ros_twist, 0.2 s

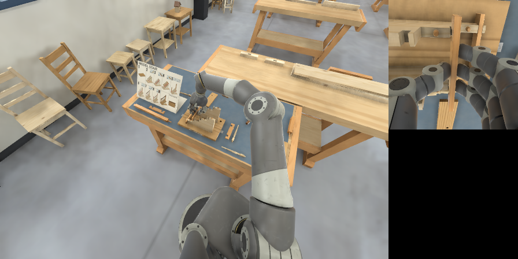R 503 576 124, -2 10 -99, -18 98 11, 2, tips 0 -14 175, 30 12 178, 0 11 178, -30 11 178. Base. Camera -6 200 869, 42 33 -84, 62 -78 0

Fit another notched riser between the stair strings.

twist: {linear: {x: 0.003, y: -0.002, z: -0.020}, angular: {x: 0.00, y: 0.00, z: 0.00}}
gripper: {position: 0.000}
thumb: {thumb_x: 0.000, thumb_y: 0.000, thumb_z: 0.000}
index: {index_x: 0.000, index_y: 0.000, index_z: 0.000}
middle: {middle_x: 0.000, middle_y: 0.000, middle_z: 0.000}
ring: {ring_x: 0.000, ring_y: 0.000, ring_z: 0.000}
cmd_vel: {linear: {x: 0.000, y: 0.000}, angular: {z: 0.00}}
